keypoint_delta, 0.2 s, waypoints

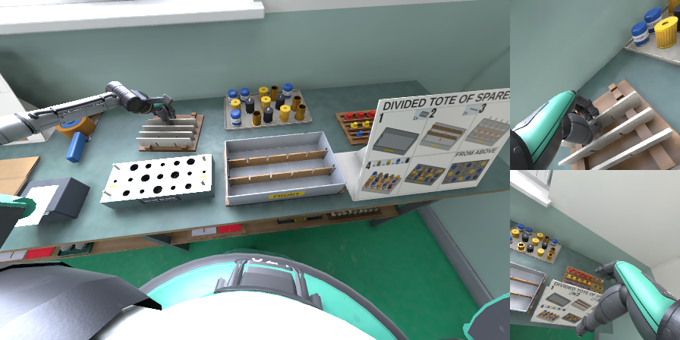R 362 -6 260, 0 100 0, 14 0 99, 96, tips 15 -12 123, 21 106 124, 4 106 125, -13 107 122, -28 104 102. L -342 475 523, 0 100 4, -1 4 -100, 0, tips 16 -43 122, 22 -57 124, 4 -57 124, -10 -40 66, -22 -39 60. Base. Head 8 53. Camera 520, -1 85 53, 100 1 0

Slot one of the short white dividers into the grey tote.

R501499500499500498499501498 L500488501500500499500501499t502484493i499508497m500507497r500500499l501500499 B500500500
